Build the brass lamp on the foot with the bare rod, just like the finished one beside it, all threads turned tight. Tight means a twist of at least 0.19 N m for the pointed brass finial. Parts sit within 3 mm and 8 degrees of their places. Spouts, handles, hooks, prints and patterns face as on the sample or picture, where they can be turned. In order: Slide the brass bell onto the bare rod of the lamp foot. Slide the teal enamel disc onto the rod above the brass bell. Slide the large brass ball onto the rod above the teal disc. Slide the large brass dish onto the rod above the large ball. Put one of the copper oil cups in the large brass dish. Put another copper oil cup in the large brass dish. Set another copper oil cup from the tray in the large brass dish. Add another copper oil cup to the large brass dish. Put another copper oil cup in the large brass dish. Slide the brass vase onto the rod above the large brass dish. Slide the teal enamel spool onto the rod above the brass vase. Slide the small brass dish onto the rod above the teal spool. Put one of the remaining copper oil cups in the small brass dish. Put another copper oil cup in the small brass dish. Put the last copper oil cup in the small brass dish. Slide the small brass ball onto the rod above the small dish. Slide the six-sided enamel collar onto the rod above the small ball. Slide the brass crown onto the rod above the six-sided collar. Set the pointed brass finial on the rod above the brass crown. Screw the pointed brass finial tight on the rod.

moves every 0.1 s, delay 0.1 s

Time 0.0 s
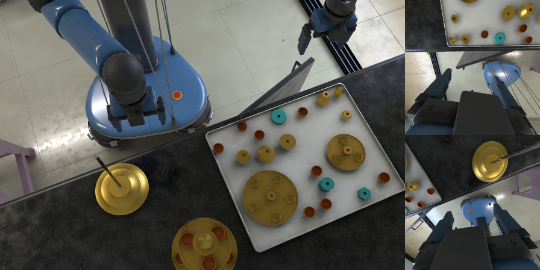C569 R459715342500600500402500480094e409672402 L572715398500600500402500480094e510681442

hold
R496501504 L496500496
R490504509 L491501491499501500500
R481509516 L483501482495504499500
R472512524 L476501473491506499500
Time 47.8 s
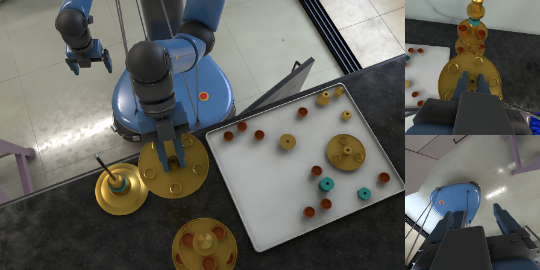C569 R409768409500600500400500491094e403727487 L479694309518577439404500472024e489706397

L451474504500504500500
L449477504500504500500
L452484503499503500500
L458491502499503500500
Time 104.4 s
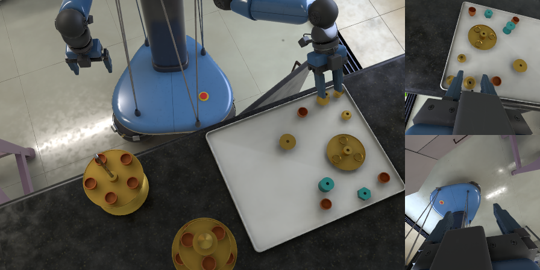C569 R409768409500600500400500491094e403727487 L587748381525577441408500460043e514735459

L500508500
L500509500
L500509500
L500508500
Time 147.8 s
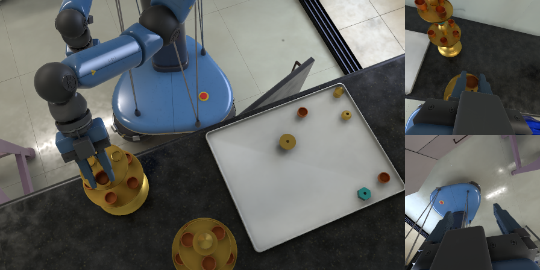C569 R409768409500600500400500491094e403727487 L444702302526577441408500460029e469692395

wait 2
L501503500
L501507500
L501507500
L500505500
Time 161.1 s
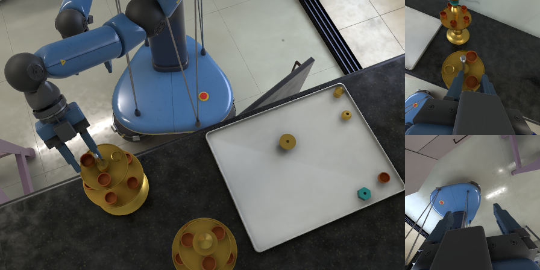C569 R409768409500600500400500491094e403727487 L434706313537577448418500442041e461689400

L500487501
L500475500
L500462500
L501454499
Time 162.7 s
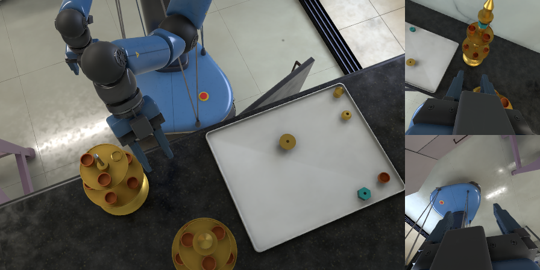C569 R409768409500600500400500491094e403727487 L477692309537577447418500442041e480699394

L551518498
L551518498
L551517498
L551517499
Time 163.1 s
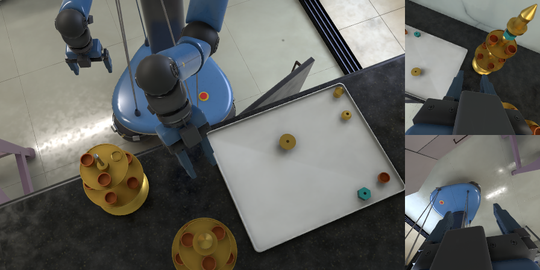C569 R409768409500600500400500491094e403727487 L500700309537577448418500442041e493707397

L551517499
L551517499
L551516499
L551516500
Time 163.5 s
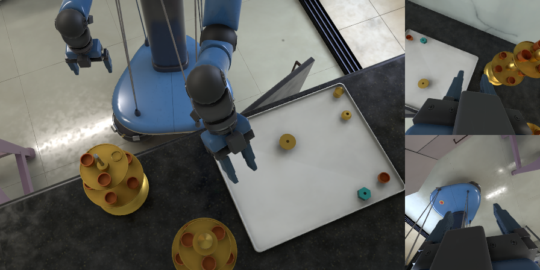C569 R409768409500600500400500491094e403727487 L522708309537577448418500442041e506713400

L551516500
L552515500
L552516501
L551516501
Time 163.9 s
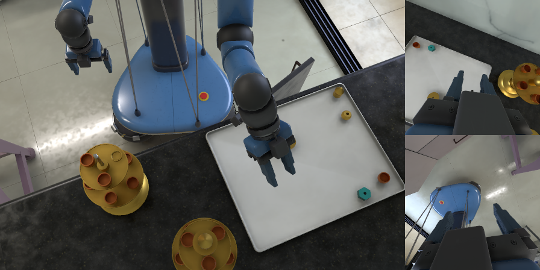C569 R409768409500600500400500491094e403727487 L545715309537577448418500442041e517717404

L551516502
L551516502
L551516503
L551516503
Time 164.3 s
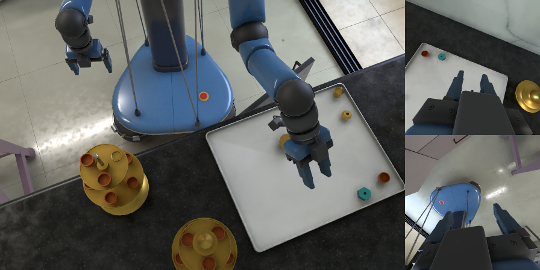C569 R409768409500600500400500491094e403727487 L568723310537577448418500442041e526718407

L550517503
L550518504
L550519505
L550520506
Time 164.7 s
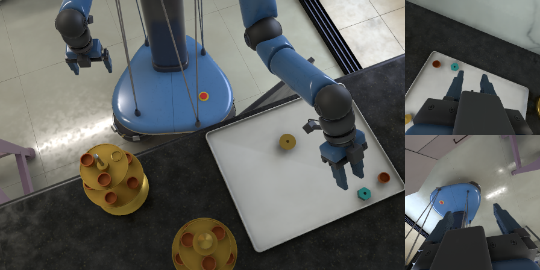C569 R409768409500600500400500491094e403727487 L590731312537577448418500442041e536717409

L549521507
L547523508
L545526510
L539527510
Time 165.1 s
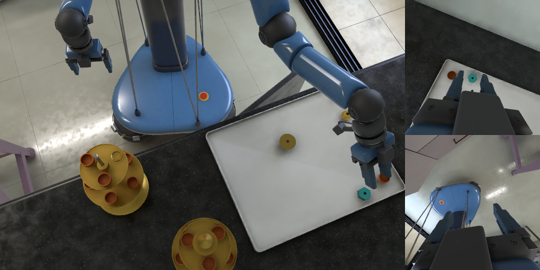C569 R409768409500600500400500491094e403727487 L611741316537577448418500442041e545714411

L530527511
L520522509
L511516507
L504509504
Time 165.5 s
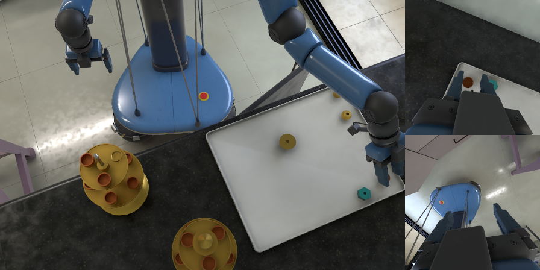C569 R409768409500600500400500491094e403727487 L623752320537577447418500442041e551713413

L501504502
L500501500
hold
hold
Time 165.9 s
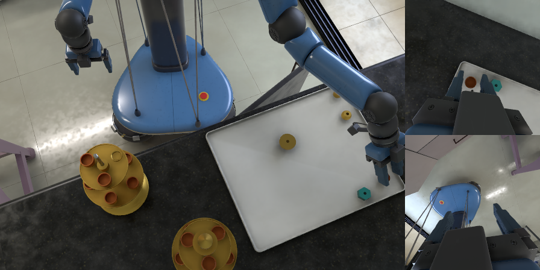C569 R409768409500600500400500491094e403727487 L624754321537577447418500442041e551713413

L500503500
L500508501
L500512501
L500513500
L500509500
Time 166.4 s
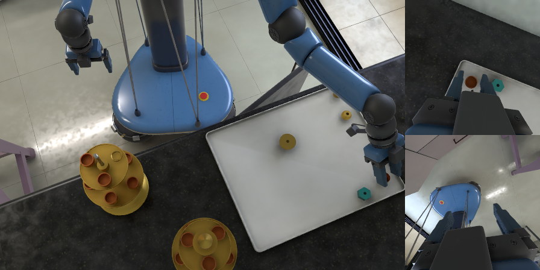C569 R409768409500600500400500491094e403727487 L624757321537577448418500442041e551713413

L499504500
hold
hold
hold
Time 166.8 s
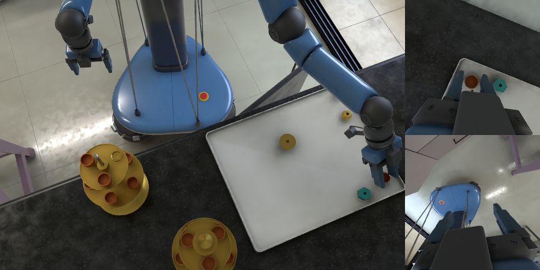C569 R409768409500600500400500491094e403727487 L624759321537577448418500442041e551713413

L500500500500500500483
hold
hold
hold
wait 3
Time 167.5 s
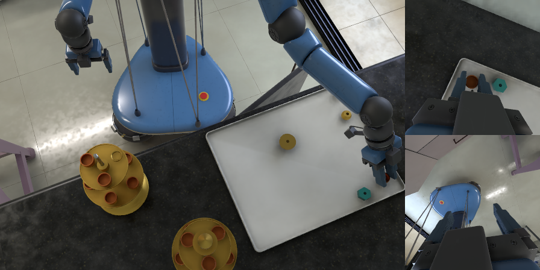C569 R409768409500600500400500491094e403727487 L624759321537577448418500442029e551713413

L500499500500500500494
L500495500
L500487500
L492479500
L481472500500501500500
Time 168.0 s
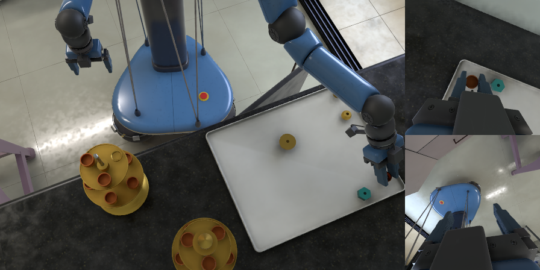C569 R409768409500600500400500491094e403727487 L623756321537577448418500442029e551713413

L468471500500502500500
L457472500500504500500
L451476500500505500500
L449478499500506500500
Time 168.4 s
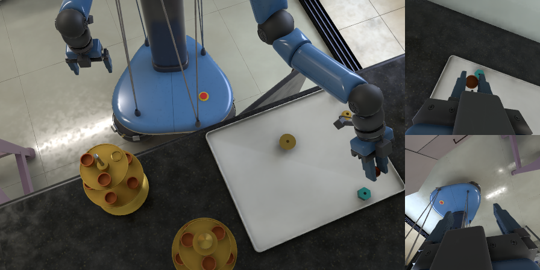C569 R409768409500600500400500491094e403727487 L608744321535576446416500446029e545718415

L448480498500507500500
L447482498500507500500
L446483499500507500500
L446483499500507501500
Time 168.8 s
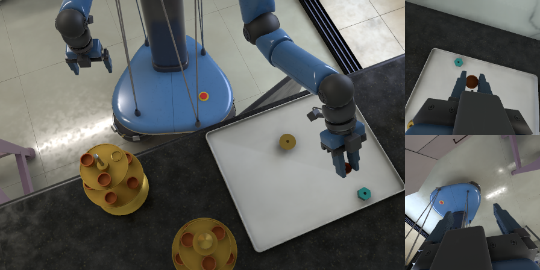C569 R409768409500600500400500491094e403727487 L586735320530576443411500454029e535722418

L447483499500507501500
L447483499500508500500
L447483499500508500500
L446482498500507500500
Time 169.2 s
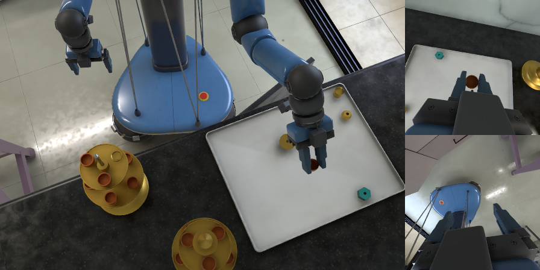C569 R409768409500600500400500491094e403727487 L563727319524576440407500464029e528725419

L446482499501507500500
L447482499501507501500
L448482499500507501500
L448481499500507500500
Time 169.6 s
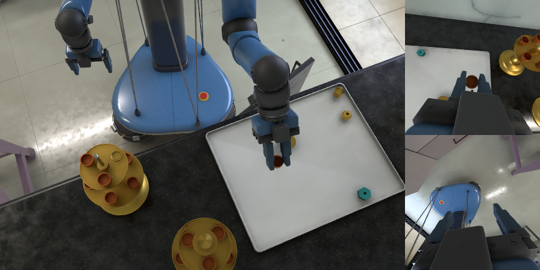C569 R409768409500600500400500491094e403727487 L539720318517577438404500474029e521724417

L448481499500508500500
L448481499500508500500
L448481499500507500500
L448480499500507501500
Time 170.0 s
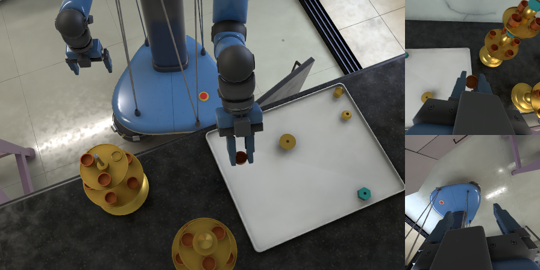C569 R409768409500600500400500491094e403727487 L516711317510577437401501485029e513722413

L449481500500508501500
L448481500500508500500
L448482500500507500500
L447483500500507500500
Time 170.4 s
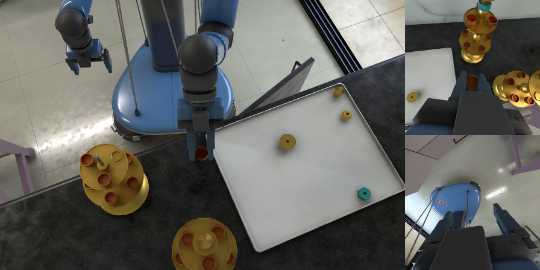C569 R409768409500600500400500491094e403727487 L493703317503577436400500496029e504718407

L447484500500508500500
L446486500500508501500
L446490500500508501500
L446494501500508500500
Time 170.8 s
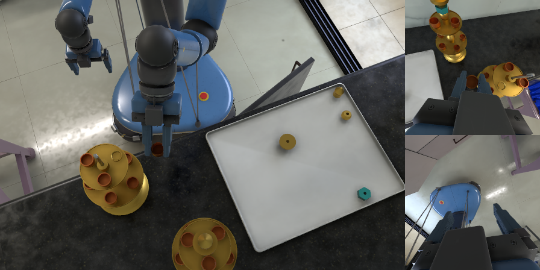C569 R409768409500600500400500491094e403727487 L469697316495577436400500507029e492713403

L451500501500507500500
L459508501499505501500
L471513501
L485513501500501500500
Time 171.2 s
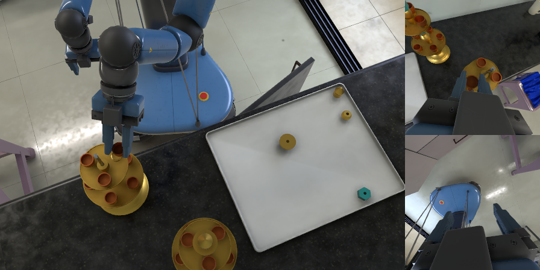C569 R409768409500600500400500491094e403727487 L449698316490576436401500516029e483709403

L495510500
hold
L500501500
hold
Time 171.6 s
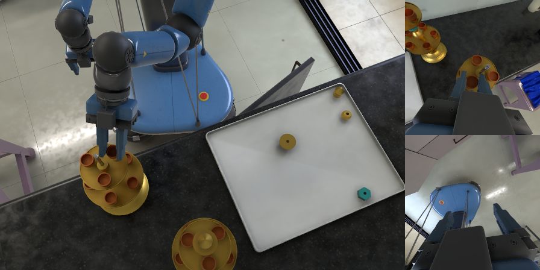C569 R409768409500600500400500491094e403727487 L447702316489577437401500516029e482710405

hold
L501503501
L501507501
L500507500
L500505500
L500504500
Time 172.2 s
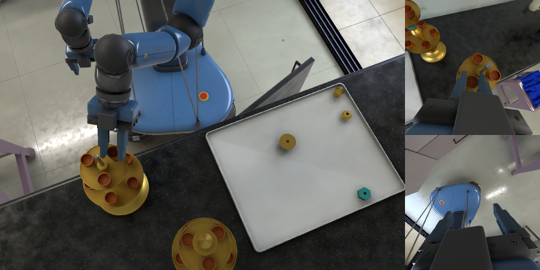C569 R409768409500600500400500491094e403727487 L447704316490577437401500516029e483712406

L500504500
L500503500
L500502500
hold
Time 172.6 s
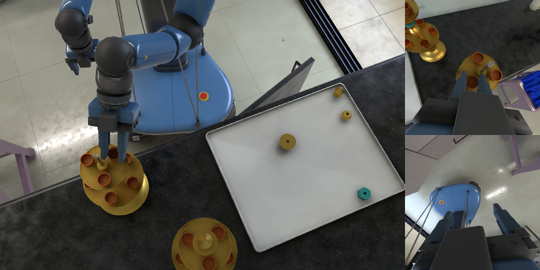C569 R409768409500600500400500491094e403727487 L447706316490577437401500516029e483712407

hold
L500500501500500500511
hold
hold
hold
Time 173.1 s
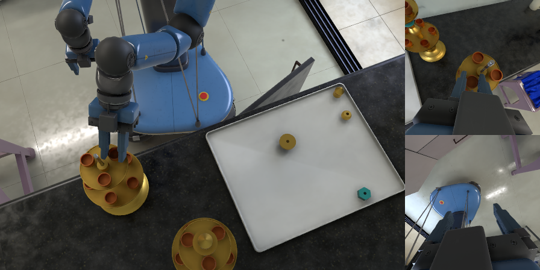C569 R409768409500600500400500491094e403727487 L447706316489577436401500516029e483713407

hold
hold
L500498500
L501491500
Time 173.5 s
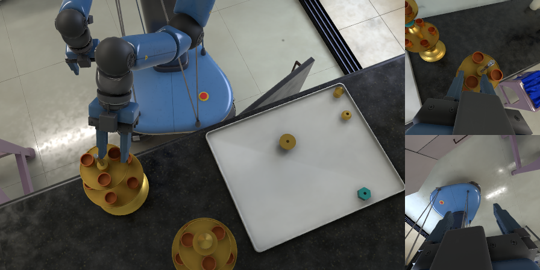C569 R409768409500600500400500491094e403727487 L447706316490577437401500516040e483713407

L503483501
L512479504
L524480507500498500500
L538487511500496500500
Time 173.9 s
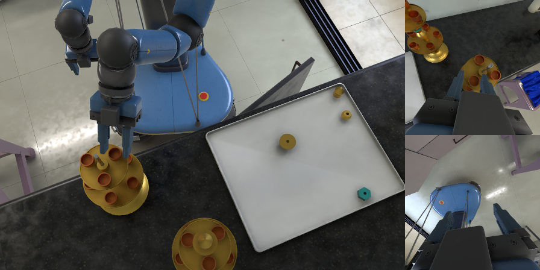C569 R409768409500600500400500491094e403727487 L451699318490576436401500516040e483711405

L548497515500494500500
L552505516500493500500
L552510516500492500500
L552514516501492500500
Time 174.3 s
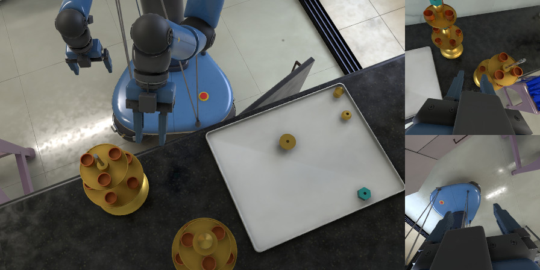C569 R409768409500600500400500491094e403727487 L471698324495576435400499507040e491715407

L551516516501493500500
L550518516500494499500
L550519516500495499500
L550520515500495500500
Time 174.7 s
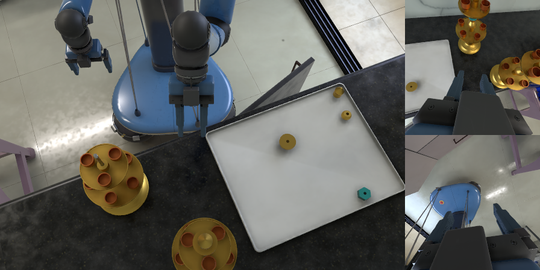C569 R409768409500600500400500491094e403727487 L493706332502576436400500497040e502723416

L549521515500495500500
L548522515500496499500
L548521515500496499500
L548521515500496500500
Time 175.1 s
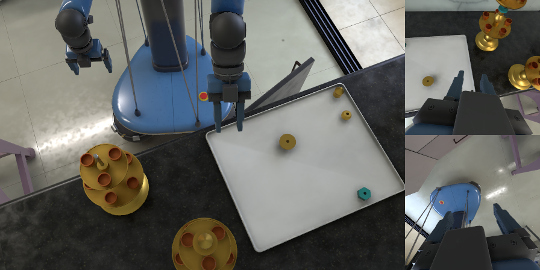C569 R409768409500600500400500491094e403727487 L515715339506576436400500491040e512730428

L548521515500497500500
L548521515500497500500
L548521516
L548521516501498499500
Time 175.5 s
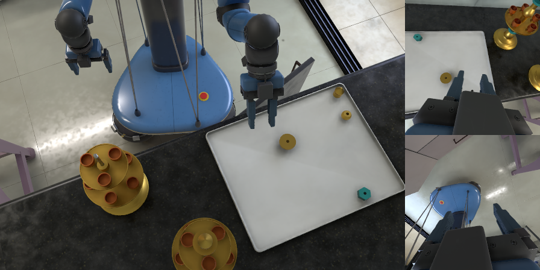C569 R409768409500600500400500491094e403727487 L536724346508576436401499486040e517733440

L548521515501497499500
L548520514
L548520515500498500500
L548520515
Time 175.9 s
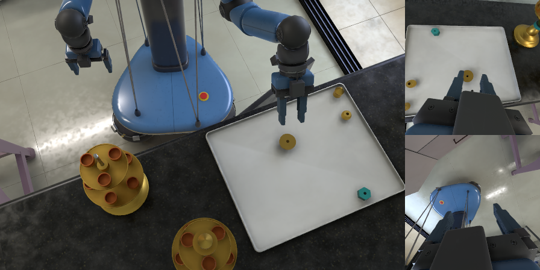C569 R409768409500600500400500491094e403727487 L557733353510577437401500484040e519734447

L549520516500498499500
L548520515500498499500
L548520515
L548520515500499500500
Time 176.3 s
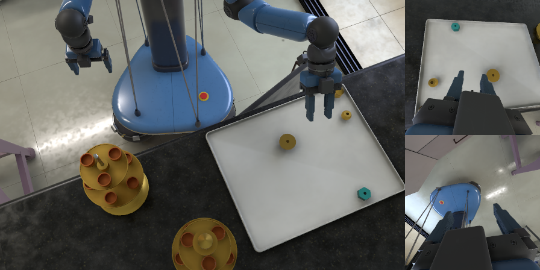C569 R409768409500600500400500491094e403727487 L578743360512577437402500482040e522734449

L547519515500498500500
L541517513
L534514511
L524511508
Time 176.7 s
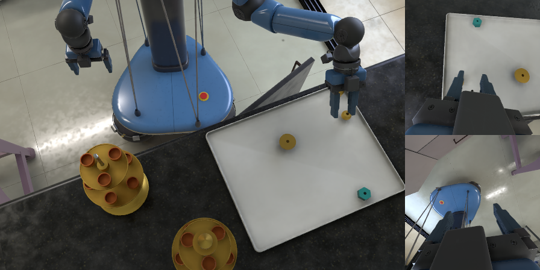C569 R409768409500600500400500491094e403727487 L597751366512576437402499480040e528733448

L515507505
L507503502
L502501500
hold
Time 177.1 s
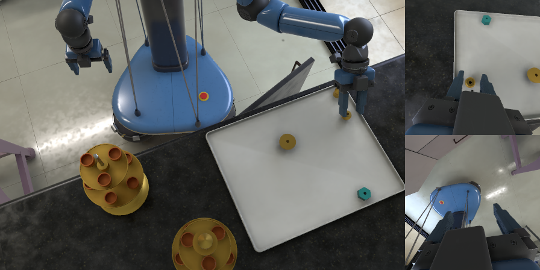C569 R409768409500600500400500491094e403727487 L603753368512576437402500480040e532733447

L500500500
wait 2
L500503500
L500507500
L499510501
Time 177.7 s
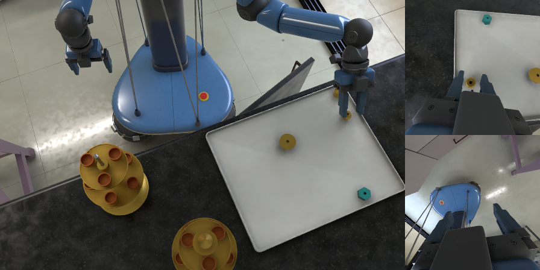C569 R409768409500600500400500491094e403727487 L603755368513577437402500480040e532733447

L499510501
L500510500
L500509500
L500506500
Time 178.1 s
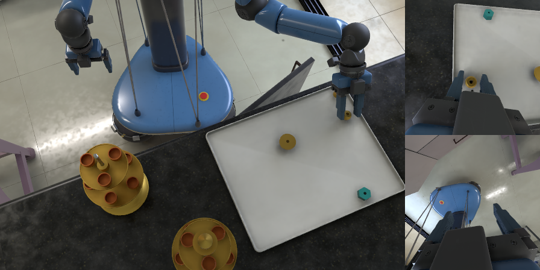C569 R409768409500600500400500491094e403727487 L603759368513577437402500480040e531733448

L500503500
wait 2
L500500500
hold
L500500500500500500480
hold
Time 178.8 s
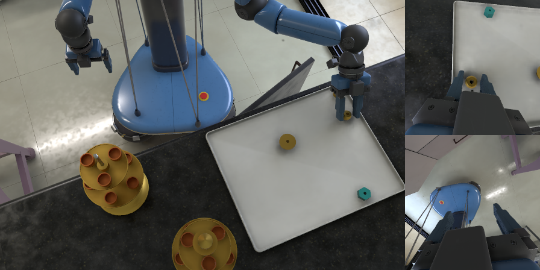C569 R409768409500600500400500491094e403727487 L603760368513577437402500480040e530733448

hold
hold
hold
hold
L500499500
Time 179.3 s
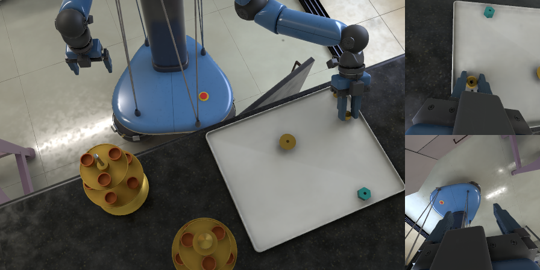C569 R409768409500600500400500491094e403727487 L603760368513577437402500480028e530733448

L499492500
L497483499
L489474496
L478468493
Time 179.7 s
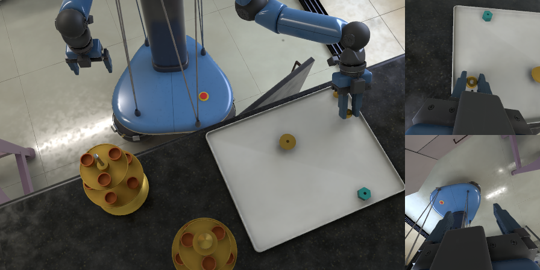C569 R409768409500600500400500491094e403727487 L602756368513577437402500480028e531733448

L467468489
L459471486
L455474485
L454477484
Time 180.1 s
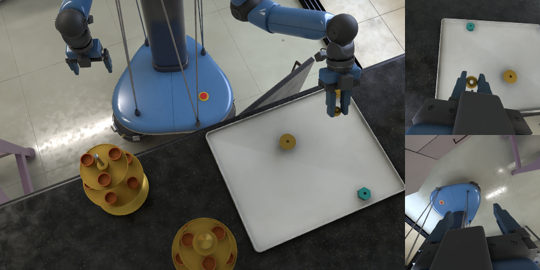C569 R409768409500600500400500491094e403727487 L587742362513577437402500480028e527733447

L453478483
L453478483
L453479483
L453479483
